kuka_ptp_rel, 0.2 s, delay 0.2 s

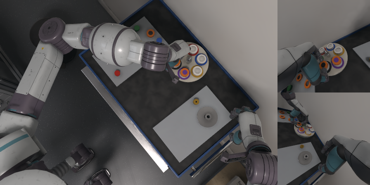R joints 144 57 -92 102 97 -65 12, 770 -225 155, 1 0 -100, 82 57 1, 46, tips 21 25 153, 34 92 155, 9 91 155. L joints 111 38 -60 107 55 -97 63, 792 108 62, -3 -7 -100, -99 -10 4, 16, tips 24 -33 134, 26 -81 136, 9 -56 79. Torso joints 332. Base. Camera 486 -25 1042, 10 13 -99, 77 -63 0

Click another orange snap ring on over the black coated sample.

R: GRIP(46.9)
L: PTP_REL {A1 -0.36, A2 0.08, A3 -0.11, A4 0.11, A5 -0.28, A6 0.26, A7 0.07}
L: GRIP(0.7)
L: SET_thumb({thumb_x -1.2, thumb_y 18.0, thumb_z 8.2})
L: SET_index({index_x -3.4, index_y -18.2, index_z 9.4})
